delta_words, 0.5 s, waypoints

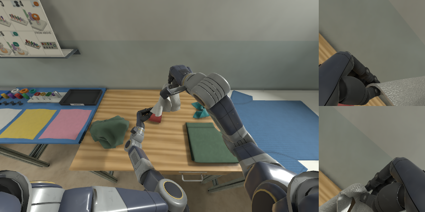R 54 312 403, -14 87 48, -24 -50 83, 0, tips 22 36 125, 21 56 127, 5 45 125, -13 46 122, -28 49 110. L -44 538 437, 77 -2 63, 63 10 -77, 0, tips 15 -40 125, 22 -51 126, 3 -49 126, -13 -47 122, -28 -49 109. Base. Head 0 49. Camera 847, 0 75 66, 100 0 0

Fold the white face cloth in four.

R right 9 down 9 near 1 ccw 2t497536482i498473488m500492495l500500500 L left 28 up 15 near 5 tipnear 5 cw 8 tipleft 14t504462480i497522490m502511494l500499500 B500500500 E500500
